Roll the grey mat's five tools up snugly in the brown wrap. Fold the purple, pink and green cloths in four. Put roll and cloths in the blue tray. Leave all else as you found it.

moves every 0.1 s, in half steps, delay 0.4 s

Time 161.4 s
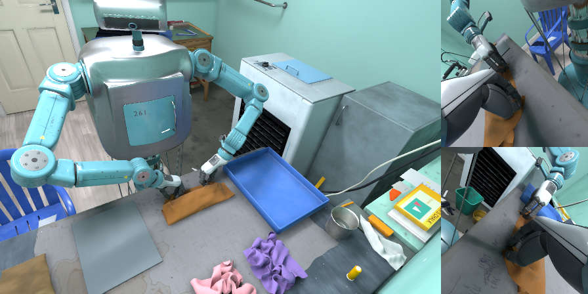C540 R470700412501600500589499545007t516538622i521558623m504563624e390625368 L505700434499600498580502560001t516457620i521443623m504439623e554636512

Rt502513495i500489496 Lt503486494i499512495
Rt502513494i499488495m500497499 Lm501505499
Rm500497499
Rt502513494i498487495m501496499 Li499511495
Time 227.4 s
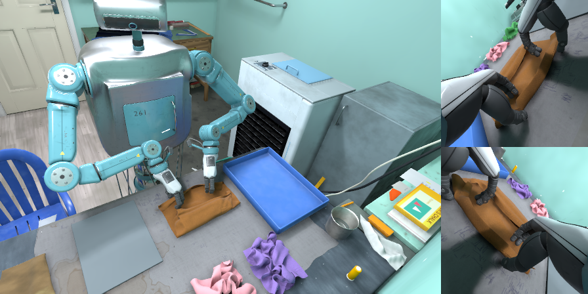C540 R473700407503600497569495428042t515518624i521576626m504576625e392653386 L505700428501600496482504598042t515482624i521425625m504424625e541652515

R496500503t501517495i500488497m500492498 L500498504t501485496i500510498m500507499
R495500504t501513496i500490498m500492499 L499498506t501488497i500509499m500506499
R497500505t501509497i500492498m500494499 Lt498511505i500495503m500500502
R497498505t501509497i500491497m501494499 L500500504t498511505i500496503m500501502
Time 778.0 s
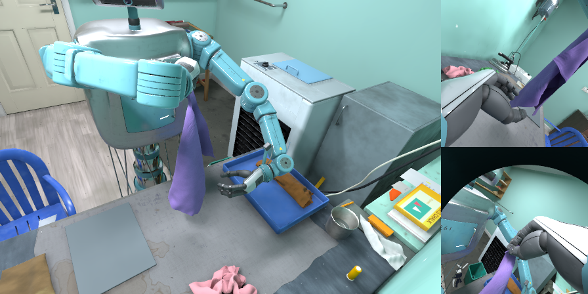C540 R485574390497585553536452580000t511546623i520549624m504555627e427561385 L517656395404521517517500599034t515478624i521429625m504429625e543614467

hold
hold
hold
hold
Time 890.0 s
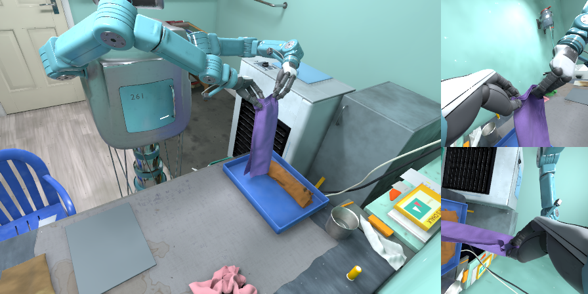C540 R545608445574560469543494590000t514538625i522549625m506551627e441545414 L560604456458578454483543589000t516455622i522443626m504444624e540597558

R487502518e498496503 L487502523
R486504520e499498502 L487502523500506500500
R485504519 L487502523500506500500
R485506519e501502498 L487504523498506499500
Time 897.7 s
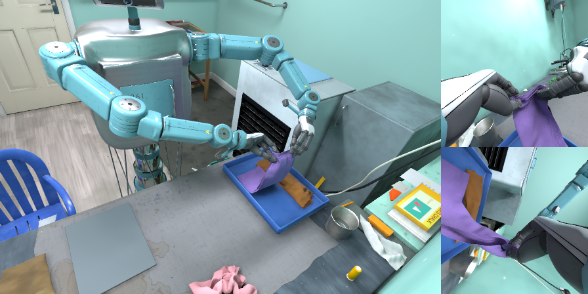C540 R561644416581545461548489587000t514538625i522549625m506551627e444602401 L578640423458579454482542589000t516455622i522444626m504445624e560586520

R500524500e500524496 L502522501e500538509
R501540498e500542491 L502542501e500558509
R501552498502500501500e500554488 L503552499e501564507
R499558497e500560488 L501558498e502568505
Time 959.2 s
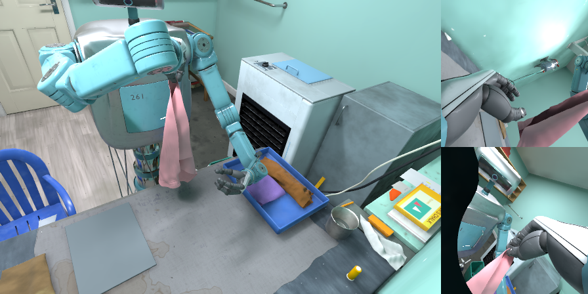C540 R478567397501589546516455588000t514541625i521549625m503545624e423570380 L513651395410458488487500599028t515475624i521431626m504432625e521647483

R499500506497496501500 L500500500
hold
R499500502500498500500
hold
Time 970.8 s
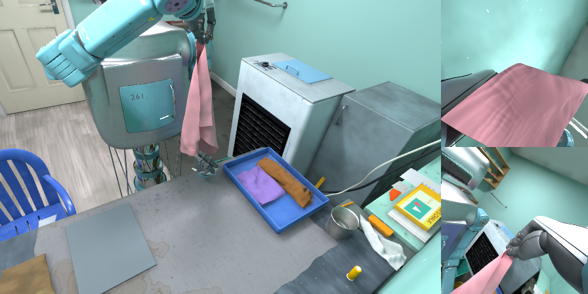C540 R493549417512590542540456581000t514541625i521549625m503545624e424557385 L494636406447418479442517580016t515469624i521438625m504438625e485660499

Lt500497500i500502500m500503500
Lt500495500i500504500m500505500
Li500504500m500505500
Lt500496500i500505500m500506500
Lt500496500i500505500m500506500
Lt500496500i500505500m500506500
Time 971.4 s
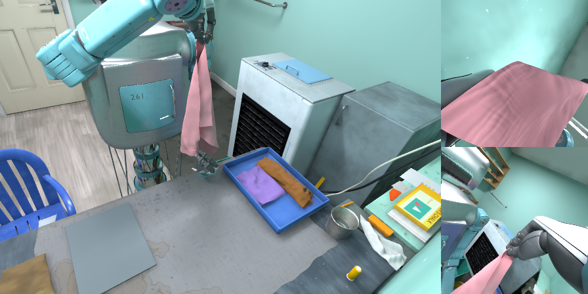C540 R493549417512590542540456581000t514541625i521549625m503545624e424557385 L494636406447418479442517580015t515468624i521439625m504438625e485660499

Lt500496500i500505500
Lt500496500i500505500m500506500
Lt500495500i500506499
Lt500493499i500506498
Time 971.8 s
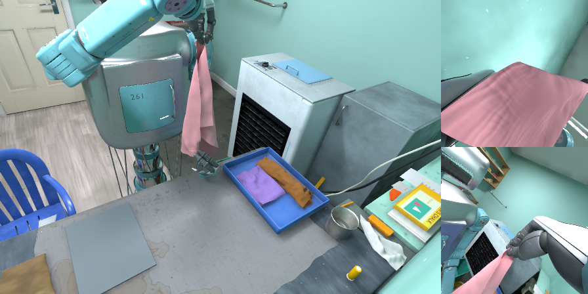C540 R493549417512590542540456581000t514541625i521549625m503545624e424557385 L494636406447418479442517580003t515463624i521444625m504445626e485660499

Lt501487496i499509497m501505497
Lt502478492i498514495m501509495
Lt503471488i497518492m501511494
Lm501511494
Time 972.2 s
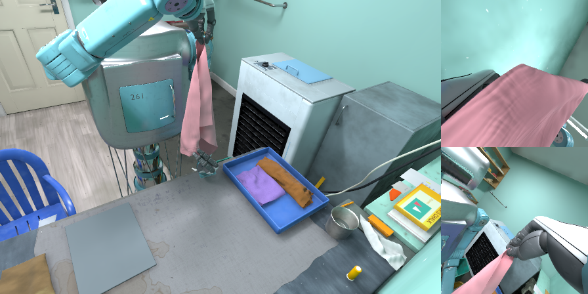C540 R493549417512590542540456581000t514541625i521549625m503545624e424557385 L494636406447418479442517580000t515463626i521448626m504450627e485660499

hold
Li496517492
Lm501509495
hold
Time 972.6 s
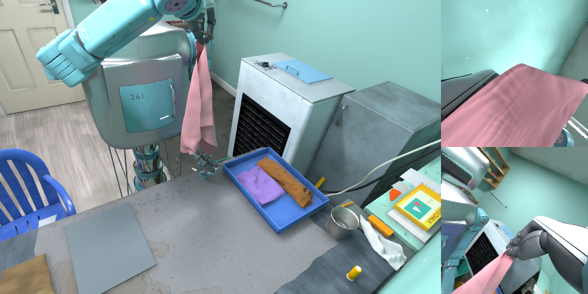C540 R493549417512590542540456581000t514541625i521549625m503545624e424557385 L494636406447418479442517580000t516461625i522450626m503451627e485660499

hold
hold
hold
hold
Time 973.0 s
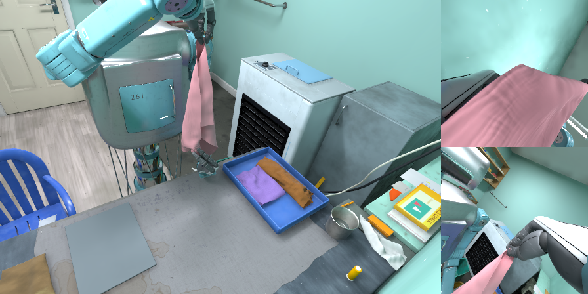C540 R493549417512590542540456581000t514541625i521549625m503545624e424557385 L494636406447418479442517580000t517461625i523450625m504453626e485660499

hold
R497502494497502494500 L503500495501500498500
R492506486495504488500e471504479 L508500491501502498500
R487512479492508482500 L513498485502502497500
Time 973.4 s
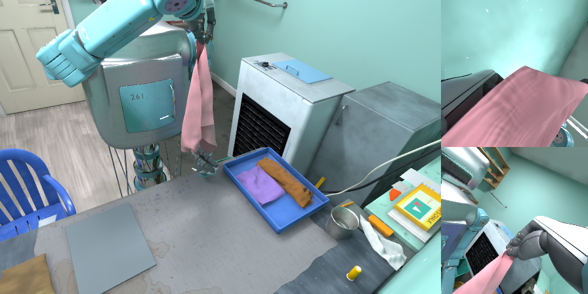C540 R493549417512590542540456581000t514541625i521549625m503545624e424557385 L494636406447418479442517580000t517460625i523450625m503455625e485660499

R487514474489510478500 L515498481504502497500
R486516472487510474500 L518498480504504497500e512498484
R484518471486510472500 L518498480505504496500e511498481
R483518470484512471500 L518498480505504496500e513496482
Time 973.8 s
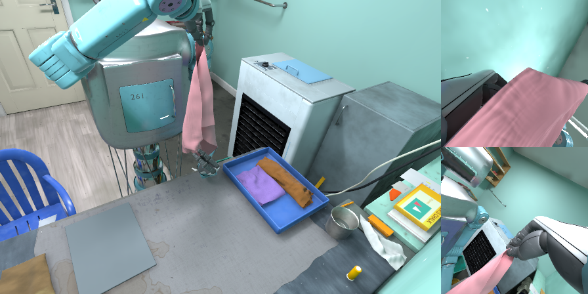C540 R493549416517590540539456581000t514541625i521549625m503545624e422558383 L495636405446418479442517580000t517460625i523450626m503455625e486660498

R483518470483514472500 L519498479505502496500e514496483
R486518472482512474500 L520500481505502496500e514496483
R488518473480512475500 L521500482506502494500e514494483
R488518473478512474500 L521500482506504494500e519494483
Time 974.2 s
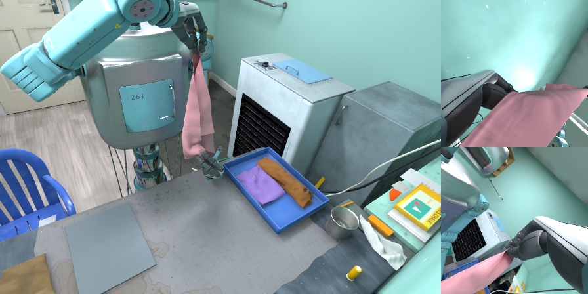C540 R490553409538588529537457582000t514541625i521549625m503545624e411562376 L499635400443421478445516582000t517460625i523450626m503455625e489659494

R485520473477510476500 L521498482504504493500e525494484
R487520474477510476500 L521498482504502493500e527494485
R490520474476510477500 L524498481504502493500
R490520474476510477500 L526498482504502493500
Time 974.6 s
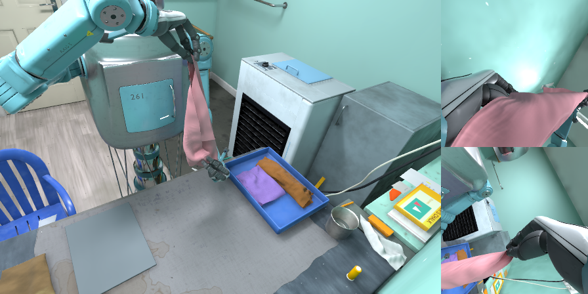C540 R488557402557581512537462585000t514541625i521549625m503545624e399568371 L503635396440424476447515584000t517460625i523450626m503455625e492658491

R490520474476510477500 L526498482505502491500
R490522474473508478500 L529498482505502491500
R491522475472508480500 L530498483505502491500
R491522475471508482500 L531498485506500490500
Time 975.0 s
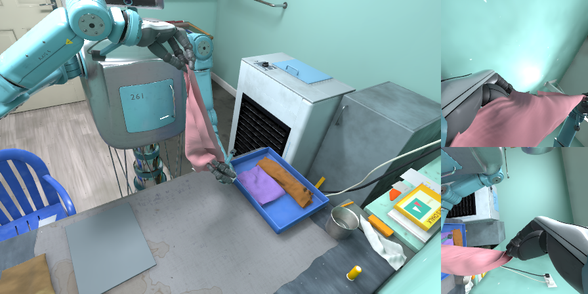C540 R486561396571571494537470588000t514541625i521549625m503545624e389573368 L507635392435428476450516585000t517460625i523450626m503455625e497657487

R493522475470506483500e461516501 L531498485506500490500
R495522476469506485500 L527498488506502490500
R495522476469506485500 L526498490504502489500
R497522477468504487500 L524498495504500489500
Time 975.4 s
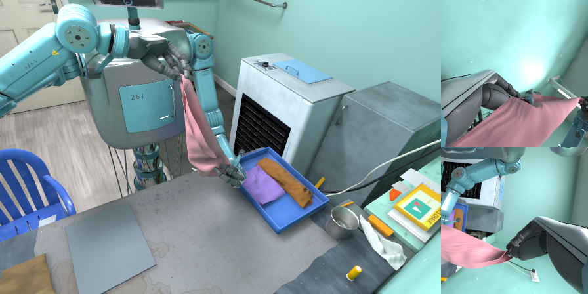C540 R484564390579558479538480590000t514541625i521549625m503545624e380578367 L513635389431432474452516586000t517460625i523450626m503455625e504654483

R498520478467504489500 L523496497504500489500
R500520479466504490500 L517496498505502491500
R500518479465506492500 L515498502505502491500
R500520479465504492500 L514500503504502489500
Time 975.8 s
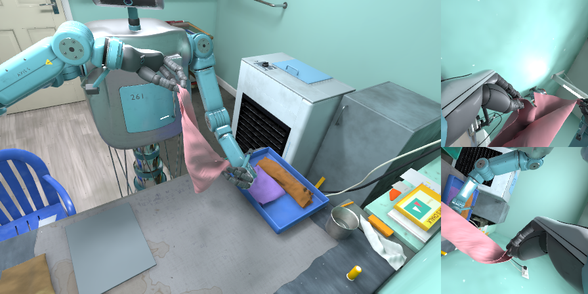C540 R483569384584540463542498591000t514541625i521549625m503545624e373581368 L519635386425440473454517587000t517460625i523450626m503455625e511651480

R502518480465504492500 L516496504502502488500
R502518480466504495500 L517496503502502488500
R503516483469504494500e489502503 L517498503503500490500
R501512489480502495500 L511498501503500495500
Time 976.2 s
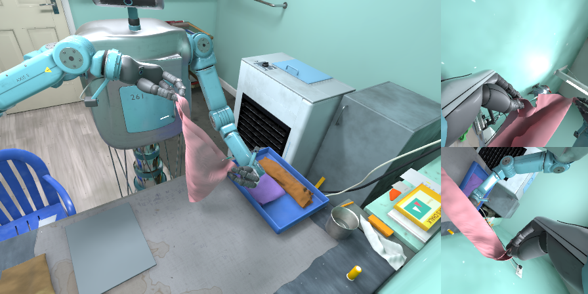C540 R483572379585523452545517588000t514542625i521550625m503545624e370584368 L523635386421446471456517588000t517460625i523450626m503455625e515649480

L503498502
hold
L500500500
hold
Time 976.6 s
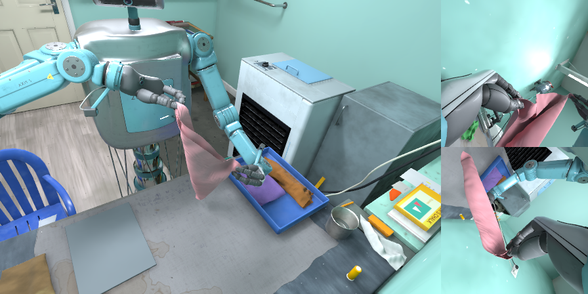C540 R483575375584507447548534581000t514542625i521550625m503546624e367586369 L526634386417453471458519589000t517460625i523450626m503455624e520647481

hold
hold
hold
hold
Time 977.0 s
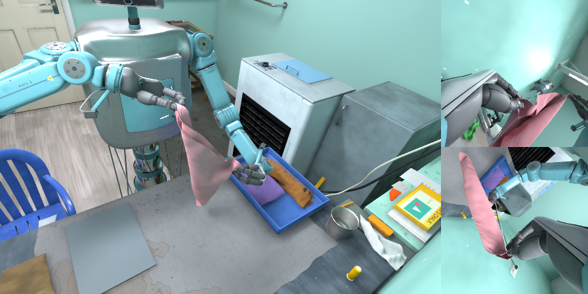C540 R483575375584506447548535580000t514542625i521550625m503546624e367586369 L526634387416454471459519589000t517460625i523450626m503455624e520646481

hold
hold
hold
hold
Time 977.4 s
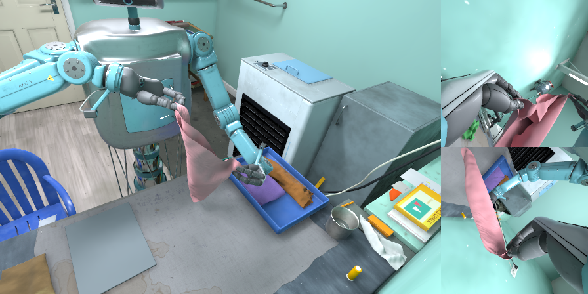C540 R483575375584506447548535580000t514542625i521550625m503546624e367586369 L526634386416454471459519589000t517460625i523450626m503455624e520646481

hold
hold
hold
hold
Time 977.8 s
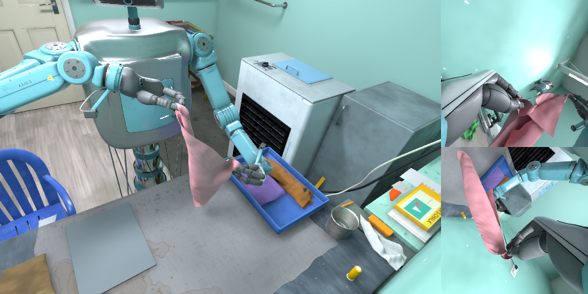C540 R483575375584506447548535580000t514542625i521550625m503546624e367586369 L526634386416454471459519589000t517460625i523450626m503455624e520646481

hold
hold
hold
hold
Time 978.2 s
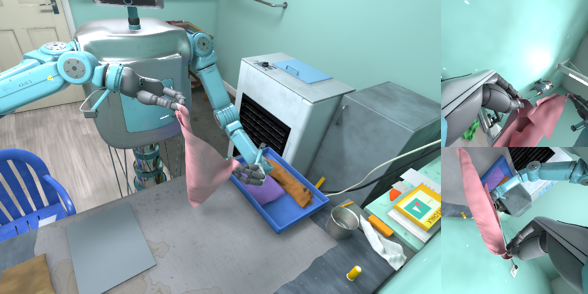C540 R483575375584506447548535580000t514542625i521550625m503546624e367586369 L526634386416454471459519589000t517460625i523450626m503455624e520646481

hold
hold
hold
hold
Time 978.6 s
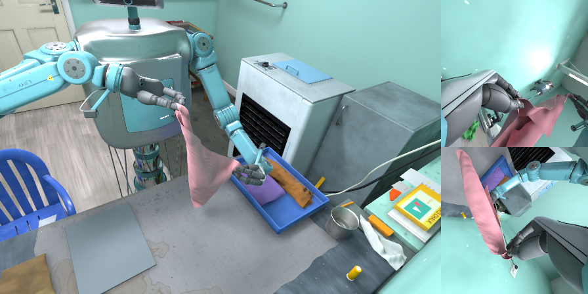C540 R483575375584506447548535580000t514542625i521550625m503546624e367586369 L526634386416454471459519589000t517460625i523450626m503455624e520646481

hold
hold
hold
hold
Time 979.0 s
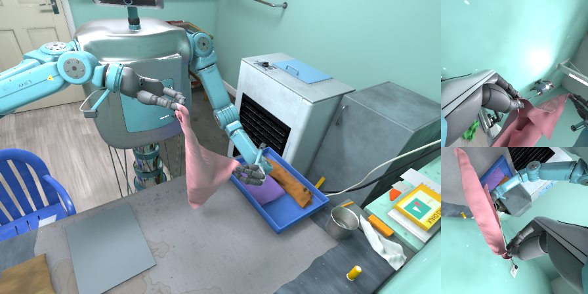C540 R483575375584506447548535580000t514542625i521550625m503546624e367586369 L526634386416454471459519589000t517460625i523450626m503455624e520646481

hold
hold
hold
hold
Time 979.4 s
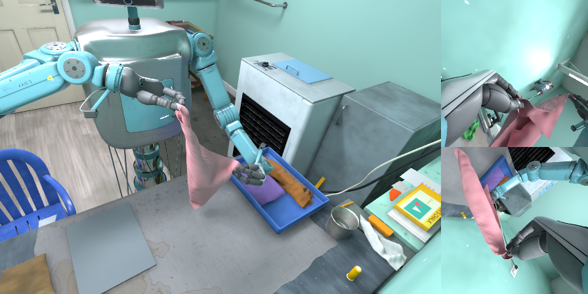C540 R483575375584506447548535580000t514542625i521550625m503546624e367586369 L526634386416454471459519589000t517460625i523450626m503455624e520646481

hold
hold
hold
hold
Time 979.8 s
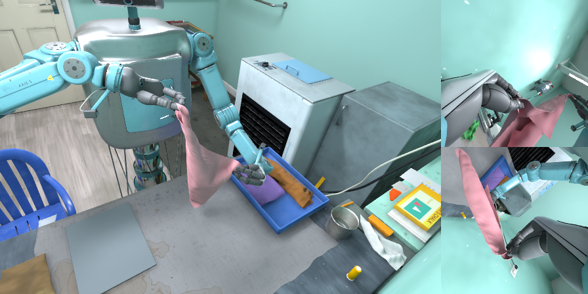C540 R483575375584506447548535580000t514542625i521550625m503546624e367586369 L526634386416454471459519589000t517460625i523450626m503455624e520646481

hold
hold
R502500497494500499500 L499502497499500497500
R503502495486502497500 L498506495
